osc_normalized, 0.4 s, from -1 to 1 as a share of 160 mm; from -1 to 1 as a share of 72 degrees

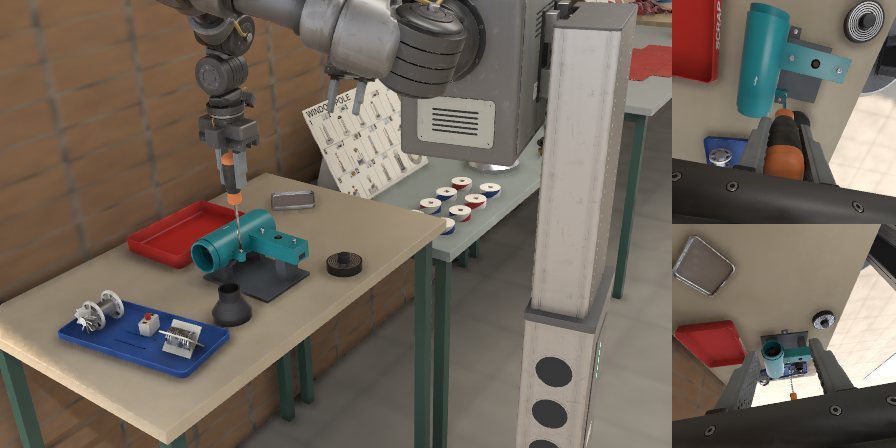R 470 -311 259, -1 53 -85, -100 0 0, 54. L 508 95 238, 1 -1 -100, -99 17 -1, 29. Base. Camera -284 1199 791, 42 -80 -44, -90 -44 -4

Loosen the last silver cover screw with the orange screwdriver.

[0.000, 0.000, 0.000, 0.000, 0.000, 0.000, 0.02, 0.007, -0.001, -0.013, -0.001, 0.006, 0.435, 1.00, 0.000, 0.000, 0.000]
